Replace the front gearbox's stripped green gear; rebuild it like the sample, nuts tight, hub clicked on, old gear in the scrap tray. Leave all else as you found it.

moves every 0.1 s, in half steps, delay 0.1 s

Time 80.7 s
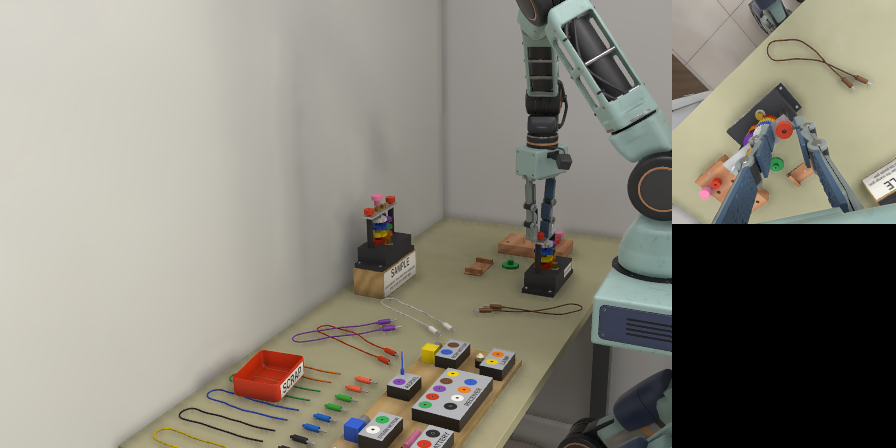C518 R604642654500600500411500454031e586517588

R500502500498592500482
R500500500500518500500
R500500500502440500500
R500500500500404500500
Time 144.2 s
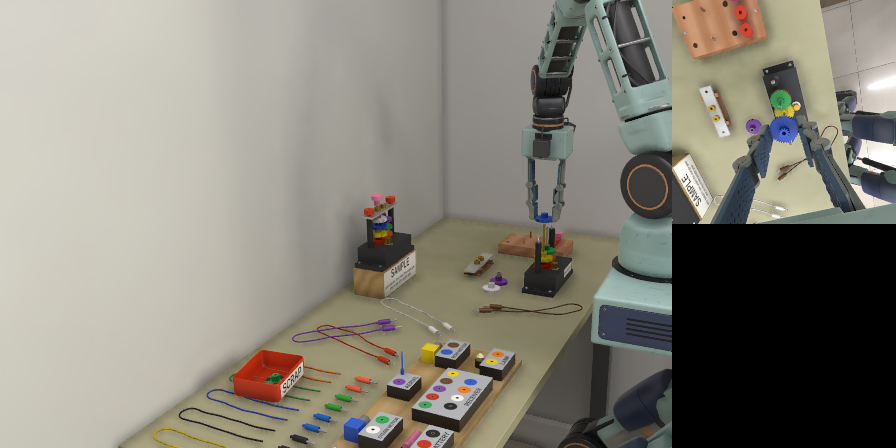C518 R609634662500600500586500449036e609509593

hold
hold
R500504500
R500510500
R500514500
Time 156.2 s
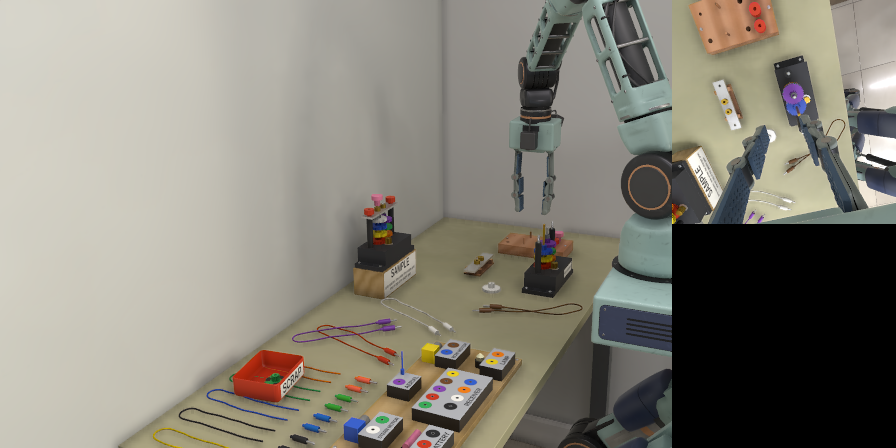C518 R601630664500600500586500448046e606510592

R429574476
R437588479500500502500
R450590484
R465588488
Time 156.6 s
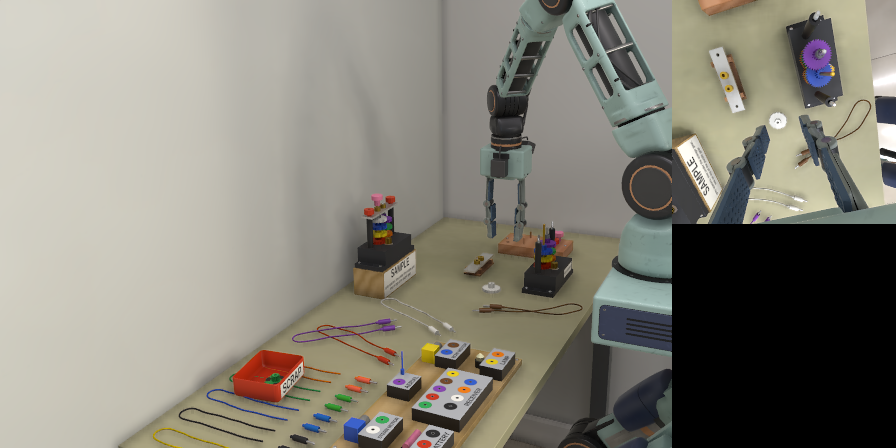C518 R585645658501600500586499448046e597515595

R479578492
R488556496
R496534499
hold
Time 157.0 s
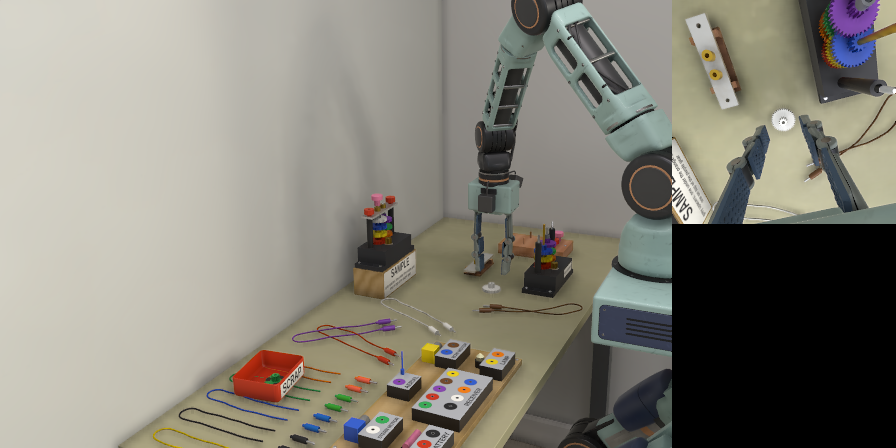C518 R580662657500600500586500448046e590522603

R500504500
hold
hold
R500514500
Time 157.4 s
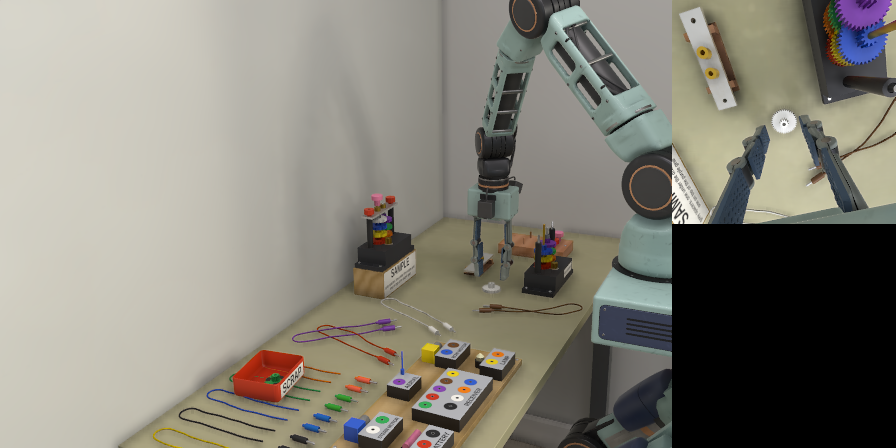C518 R580664656500600500586500449046e590523604

R500530500
R500530500
R500522500
R500516500
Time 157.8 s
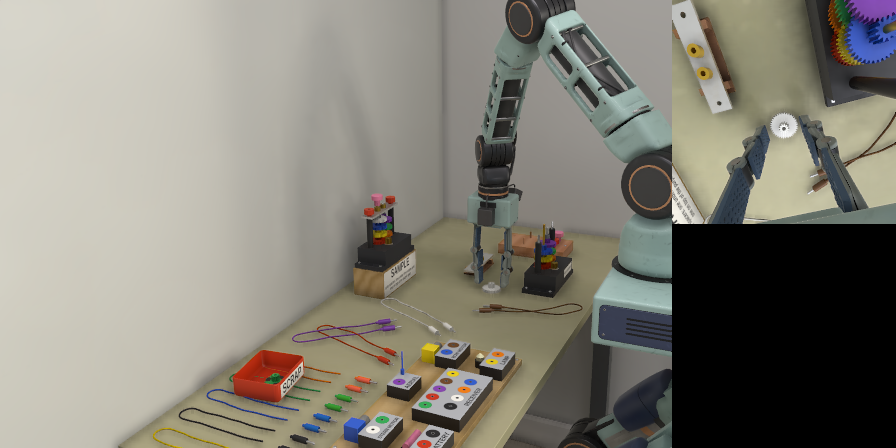C518 R580668656500600500586500448046e588526607

R500512500
R500508500
hold
hold
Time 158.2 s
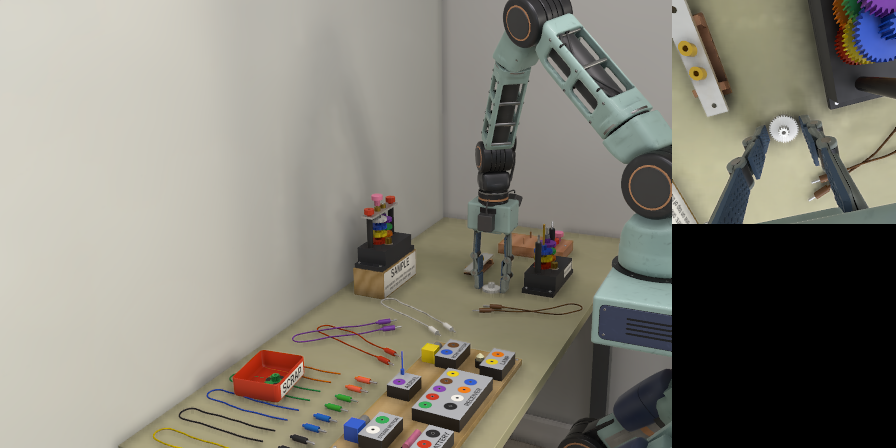C518 R580671656500600500586500449046e588528608

R500498500500500500481
hold
hold
hold
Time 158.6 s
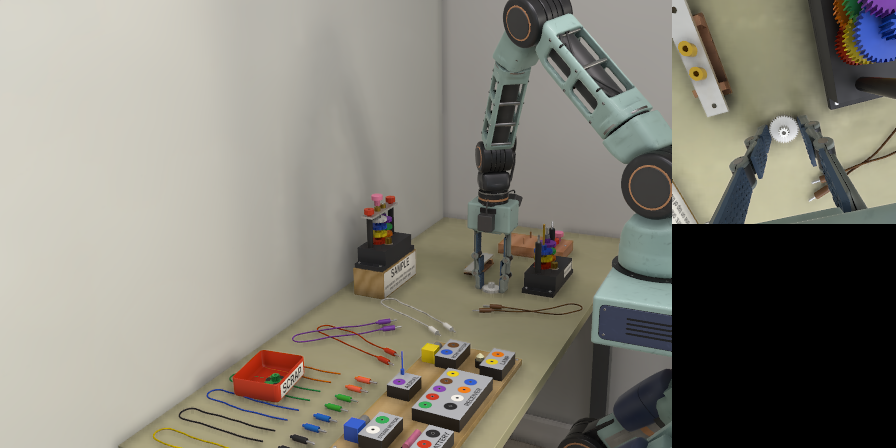C518 R580671656500600500586500449037e588528608

hold
hold
hold
hold
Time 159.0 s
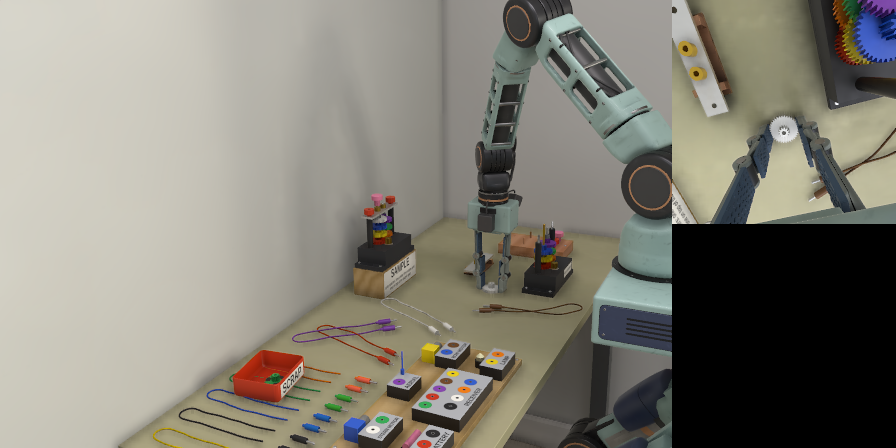C518 R580671656500600500586500449036e588528608

R500482500
R502460500
R506438501
R510420502
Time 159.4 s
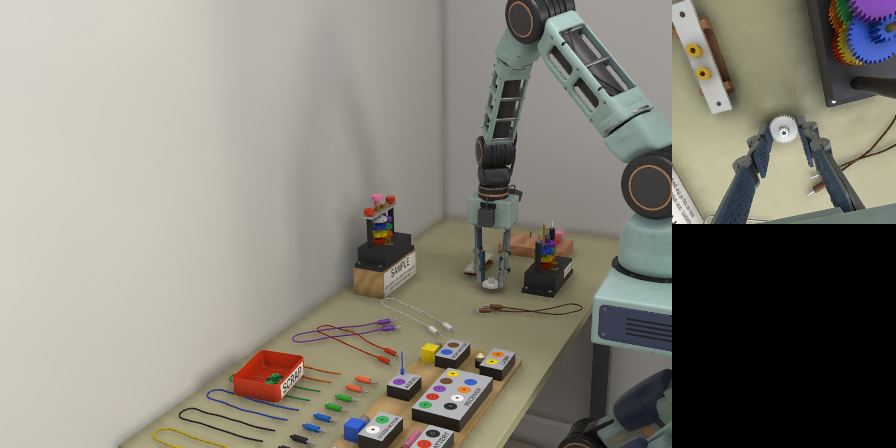C518 R580667656500600500586500449036e589525606

R520410503
R532408505
R545416508
R559422512
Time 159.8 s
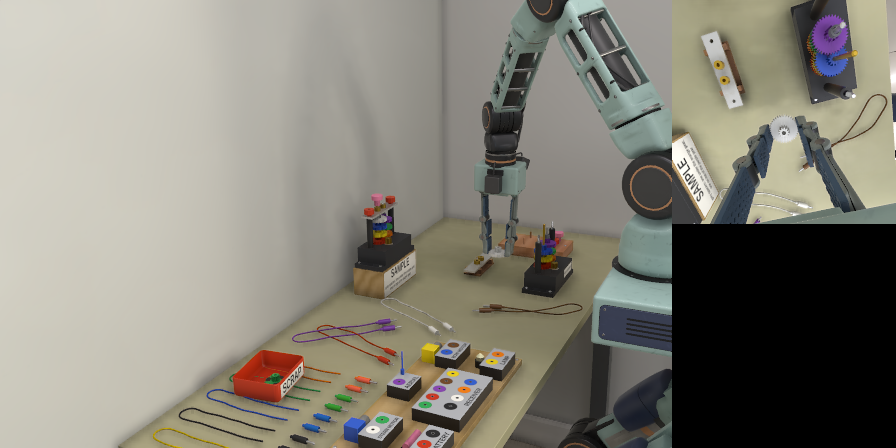C518 R584648657500600500586501449036e596515596

R569438513
R576450517
R573470514
R557490511
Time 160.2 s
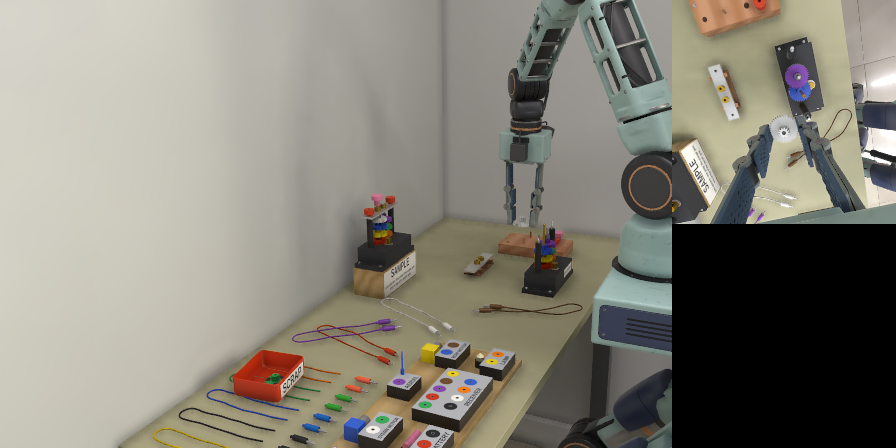C518 R598634660499600500586501449036e606509591

R539502509
R525508506
R514510502
R506510501
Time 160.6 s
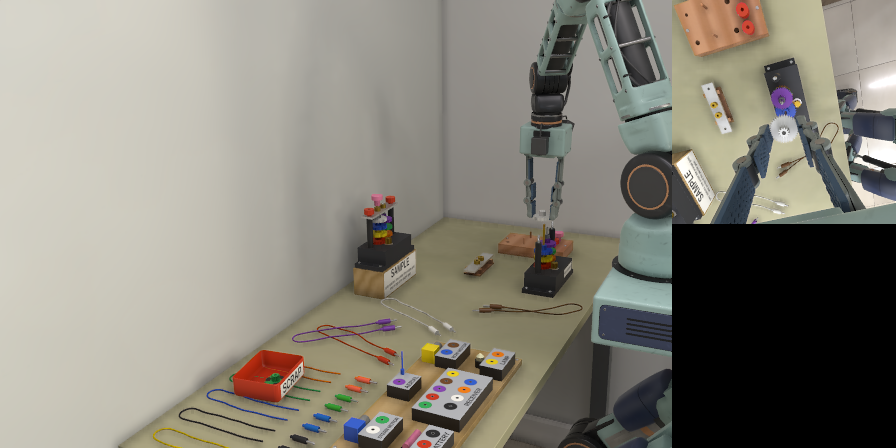C518 R608633662500600500586500449036e609509592

R502506500
hold
hold
R500504500
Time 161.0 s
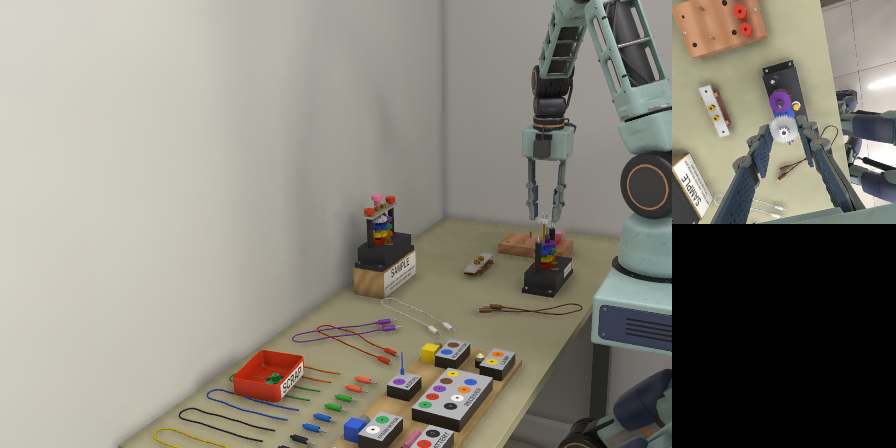C518 R609634662500600500586500449036e608510593

R500510500
R500514500
R500516500
R500528500
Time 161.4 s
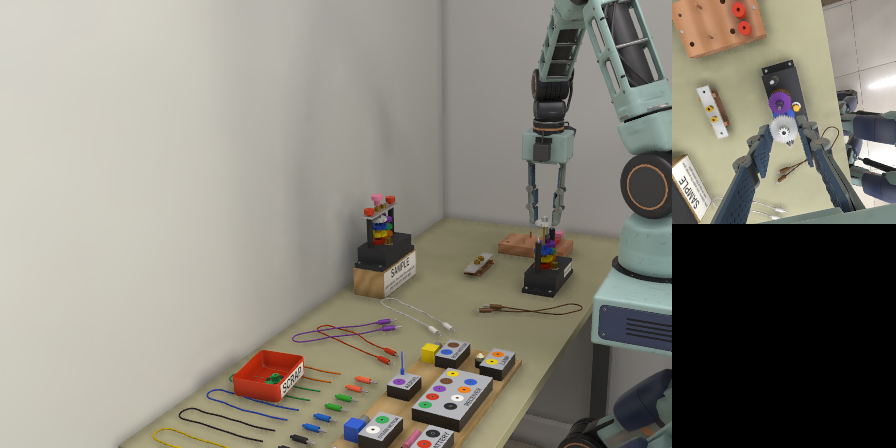C518 R609637662500600500586500449036e608510594

R500540500
R500546500
R500542500
R500530500
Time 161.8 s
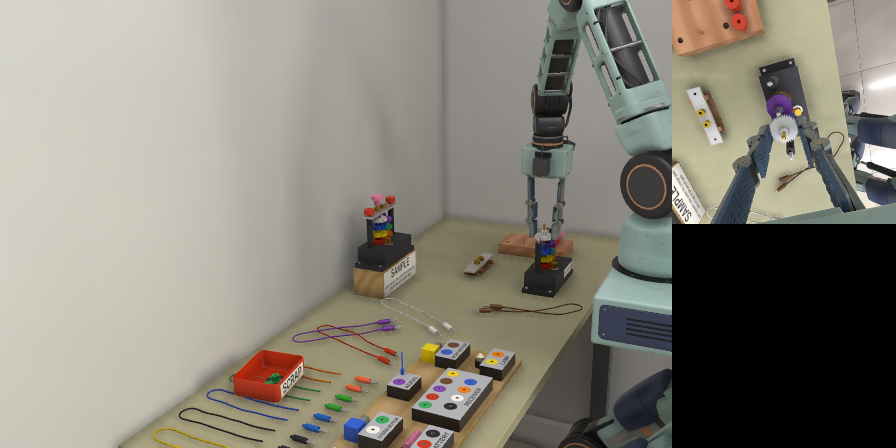C518 R609645662500600500586500448036e606513599

R500516500
hold
hold
R500502500500500500510
hold
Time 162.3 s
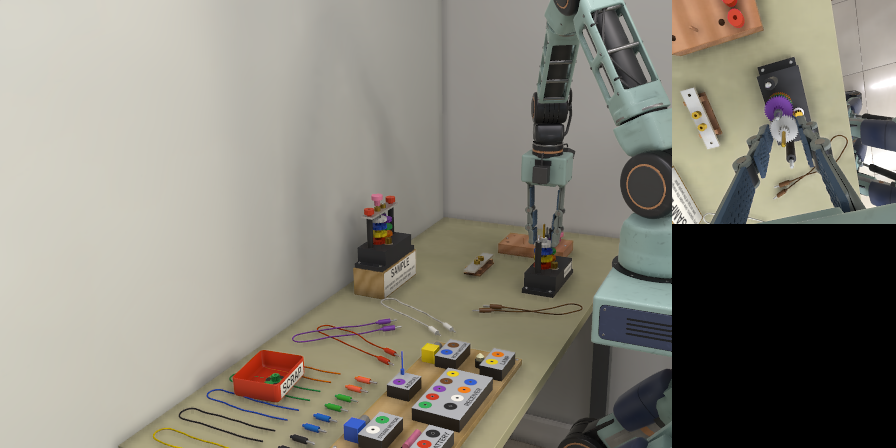C518 R609648662500600500586500449036e605515601

hold
hold
R500496502
R500482502
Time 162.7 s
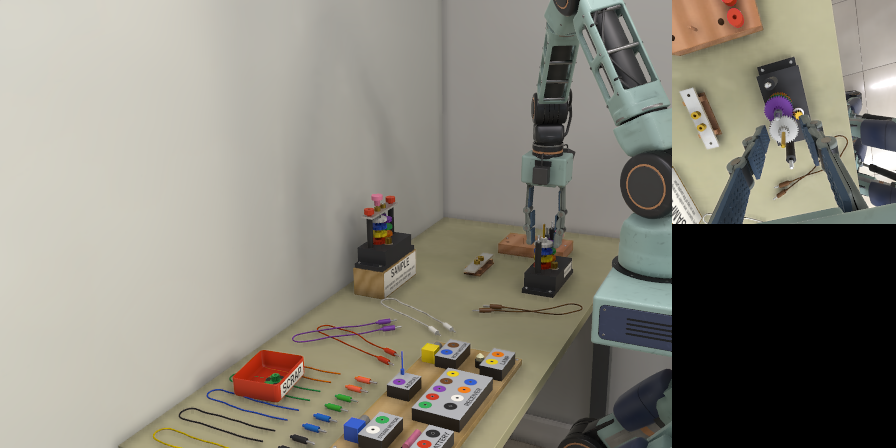C518 R609648662500600500586500449046e605515601

R498464500500500500493
R495438503
R488418510
R477418518
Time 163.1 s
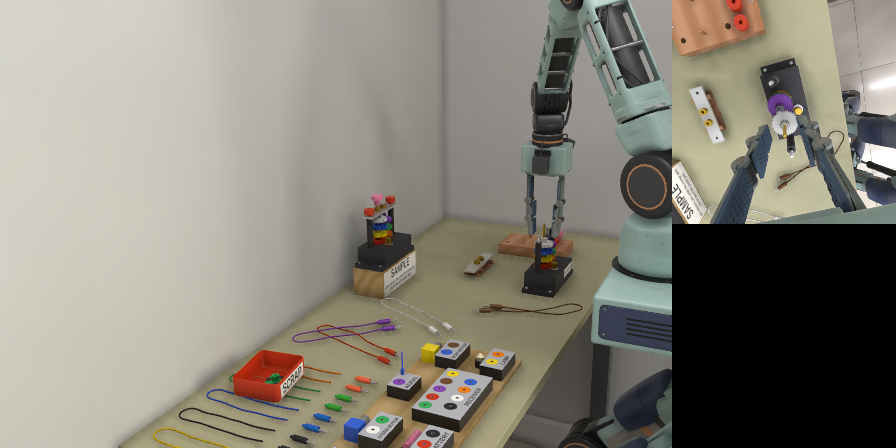C518 R608640663500600500586500449039e607512597

R463428530
R450456544
R441484553
R432518558
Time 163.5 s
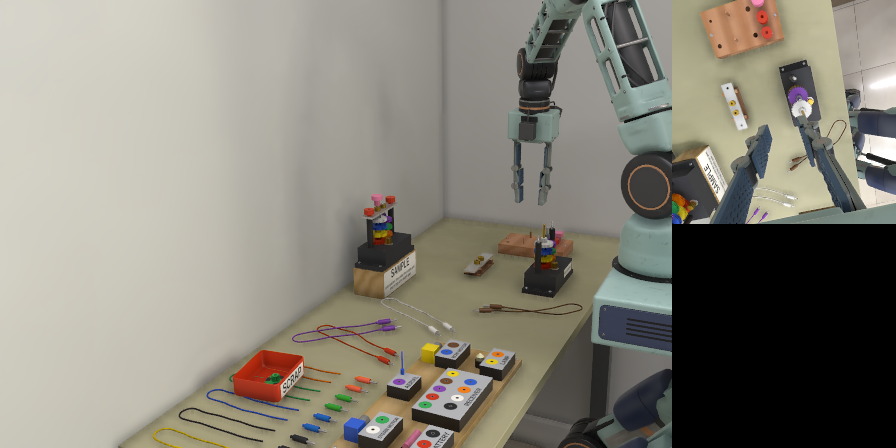C518 R601625669500600500586500449039e606510593

R432544558
R439566553
R448578546
R460588536
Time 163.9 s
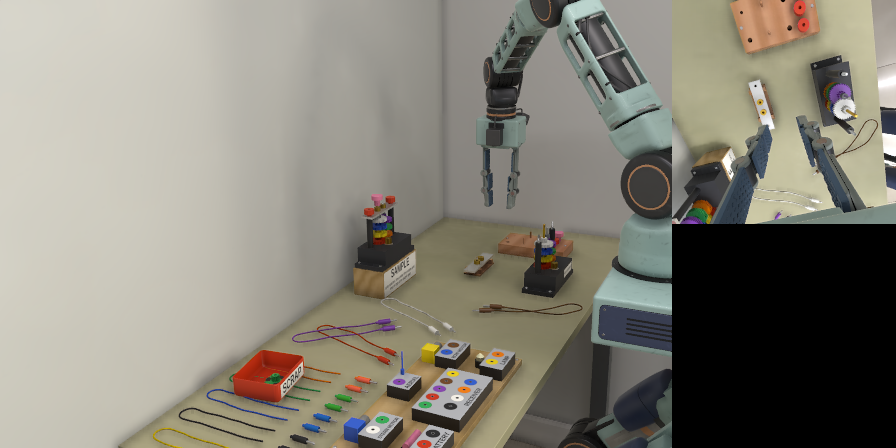C518 R586633681500600499586499449039e596521605

R469594529
R478592521
R486582512
R493562505
